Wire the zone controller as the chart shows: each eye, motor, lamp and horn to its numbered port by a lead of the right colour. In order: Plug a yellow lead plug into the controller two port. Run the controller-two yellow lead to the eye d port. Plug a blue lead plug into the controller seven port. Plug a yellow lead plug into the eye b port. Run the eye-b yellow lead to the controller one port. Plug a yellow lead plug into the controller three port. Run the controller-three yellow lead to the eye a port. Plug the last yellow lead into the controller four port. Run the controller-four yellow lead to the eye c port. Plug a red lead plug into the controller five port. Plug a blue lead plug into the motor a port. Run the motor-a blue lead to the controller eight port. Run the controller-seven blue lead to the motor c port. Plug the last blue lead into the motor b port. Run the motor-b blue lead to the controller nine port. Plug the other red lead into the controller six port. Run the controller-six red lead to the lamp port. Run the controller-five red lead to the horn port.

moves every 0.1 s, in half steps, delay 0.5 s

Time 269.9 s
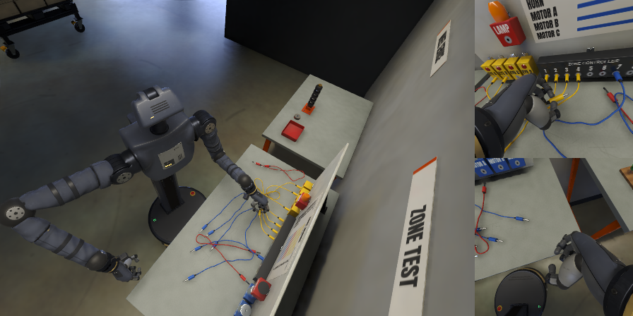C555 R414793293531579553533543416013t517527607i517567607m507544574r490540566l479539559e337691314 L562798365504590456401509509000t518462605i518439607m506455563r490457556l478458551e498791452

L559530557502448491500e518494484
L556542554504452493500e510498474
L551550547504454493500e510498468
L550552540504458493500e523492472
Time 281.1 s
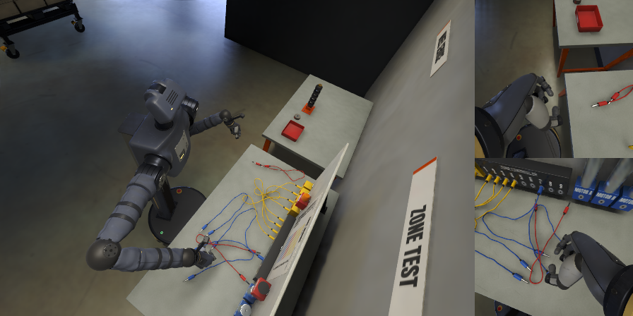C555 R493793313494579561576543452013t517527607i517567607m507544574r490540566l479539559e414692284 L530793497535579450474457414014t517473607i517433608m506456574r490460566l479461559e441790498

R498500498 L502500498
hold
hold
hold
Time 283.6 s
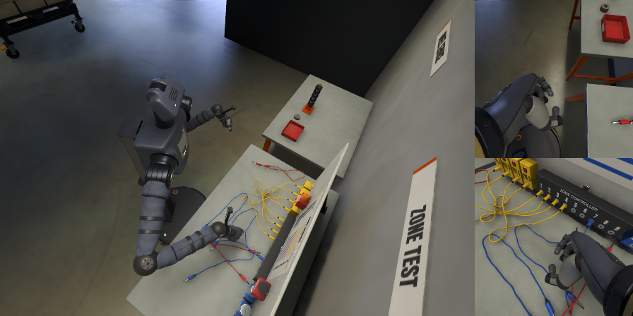C555 R525799342493589546593523470013t517527607i517567607m507544574r490540566l479539559e436736286 L519793511542579455486457411014t517473607i517433608m506456574r490460566l479461559e429790500

R508480427493564484500e494584580
R492484424495566488500e494576582
R474492425500568492500e496566582
R460500428502566494500e496556582
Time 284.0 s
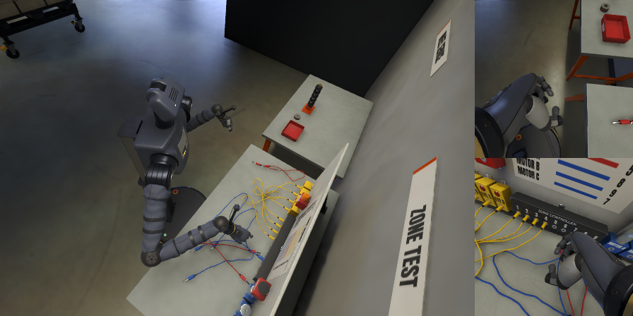C555 R538795335519592535582504443013t517527607i517567607m507544574r490540566l479539559e435758297 L519793511542579455486457411014t517473607i517433608m506456574r490460566l479461559e429790500

R449506435502564498500e498548578
R441512445502560500500e500540574
R440514457504556502500e500532568
R440516467504550502500e499524558
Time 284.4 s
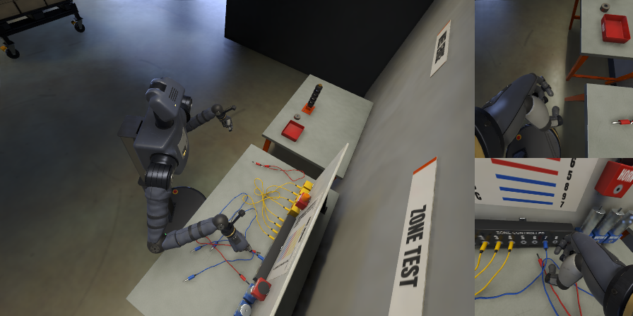C555 R540790319541590517547495412013t517527607i517567607m507544574r490540566l479539559e434776313 L519793511542579455486457411014t517473607i517433608m506456574r490460566l479461559e429790500

R447516475502542502500e501518548
R455514482502532504500e500514540
R465510490502524504500e502508530
R478506495502516502500e501504518
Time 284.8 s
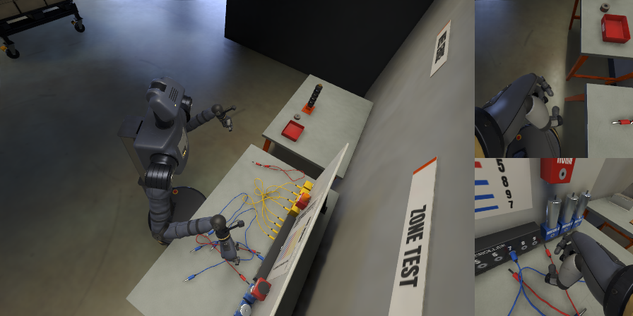C555 R528792305547589499503497400013t517527607i517567607m507544574r490540566l479539559e433786330 L519793511542579455486457411014t517473607i517433608m506456574r490460566l479461559e429790500

hold
R498500498
hold
hold
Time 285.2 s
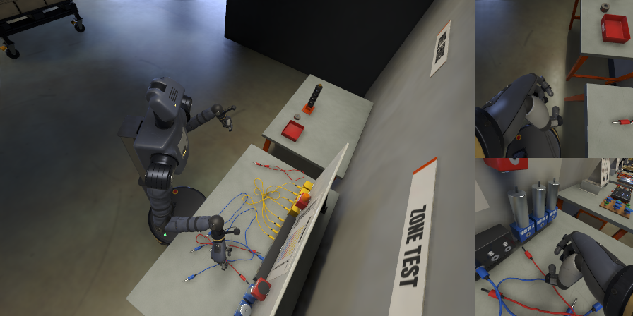C555 R517795300543589488474500403013t517527607i517567607m507544574r490540566l479539559e433791341 L519793511542579455486457411014t517473607i517433608m506456574r490460566l479461559e429790500

R502502500i500501500
R508506498500504502500
R518514493500510502500
R533526486500516502500
R547538482500524502500
R561548477500530502500
